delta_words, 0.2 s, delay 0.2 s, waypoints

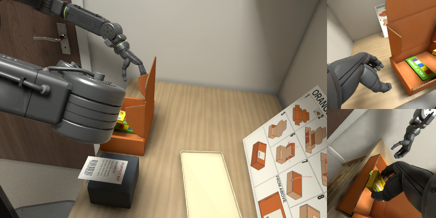R -150 482 607, 39 91 -10, 25 0 97, 42, tips 13 10 104, 18 64 105, 4 66 105, -10 59 102, -23 60 91. L -89 472 806, -3 91 -42, -100 0 8, 46, tips 13 -10 104, 17 -68 105, 3 -69 105, -10 -69 102, -24 -70 92. Base. Camera 1442, 4 60 80, 100 -7 0

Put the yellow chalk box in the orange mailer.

R right 30 down 10 away 29 tipnear 2 tipright 5 close 15t500513498i500491498m500494499l500500500 L right 0 close 1t500500500i500500500m500500500r500500500l500500500 B500500500
